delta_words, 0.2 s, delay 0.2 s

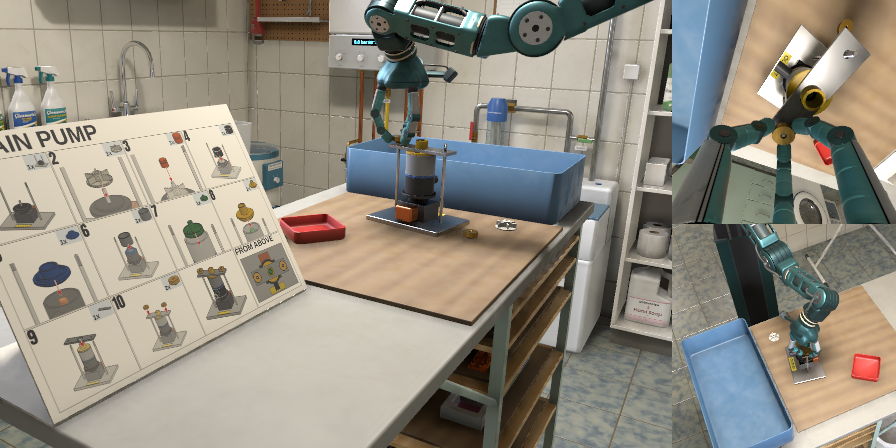R 130 194 1267, 0 100 0, -59 0 -81, 25, tips 0 -21 153, 17 10 153, -19 11 154. Base. Camera 371, 1 29 96, 100 -2 0

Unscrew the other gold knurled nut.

R right 0 ccw 22 close 18t500511495i484491492m516491491 B500500500
